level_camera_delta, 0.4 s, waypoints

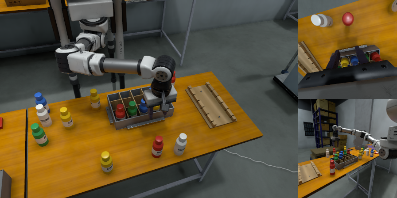R 75 659 535, 0 100 1, -94 1 -34, 48. Base. Camera 824, 5 73 68, 100 -6 0

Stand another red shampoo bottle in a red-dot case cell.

R509510418499500500500 B500500500
